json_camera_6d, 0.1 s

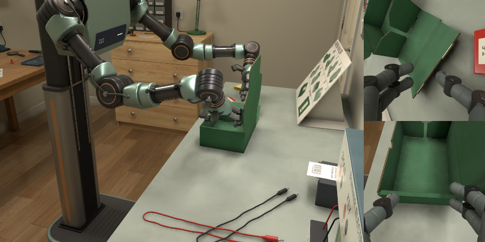R 133 -1 1197, 24 41 88, 96 2 -28, 69, tips 0 -43 145, 12 42 146, -12 43 147. L 273 -109 1573, -19 89 -42, -24 37 90, 29, tips 0 24 145, 12 -23 147, -12 -22 146. Base. Camera 601, 0 -91 -41
{"right": {"position": [0.133, -0.001, 1.197], "rotation": [0.134, -0.912, 0.388, 0.961, 0.024, -0.276], "gripper": 0.069, "thumb": [0.000, -0.043, 0.145], "index": [0.012, 0.042, 0.146], "middle": [-0.012, 0.043, 0.147]}, "left": {"position": [0.273, -0.109, 1.573], "rotation": [-0.950, -0.276, -0.143, -0.243, 0.371, 0.896], "gripper": 0.029, "thumb": [0.000, 0.024, 0.145], "index": [0.012, -0.023, 0.147], "middle": [-0.012, -0.022, 0.146]}, "base": [0.000, 0.000, 0.000]}

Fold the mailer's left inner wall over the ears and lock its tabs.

{"right": {"position": [0.150, -0.019, 1.241], "rotation": [0.144, -0.887, 0.440, 0.962, 0.022, -0.271], "gripper": 0.069, "thumb": [0.000, -0.044, 0.145], "index": [0.012, 0.043, 0.146], "middle": [-0.012, 0.042, 0.147]}, "left": {"position": [0.277, -0.108, 1.587], "rotation": [-0.982, -0.170, 0.087, 0.002, 0.444, 0.896], "gripper": 0.030, "thumb": [0.000, 0.025, 0.145], "index": [0.012, -0.023, 0.147], "middle": [-0.012, -0.023, 0.147]}, "base": [0.000, 0.000, 0.000]}
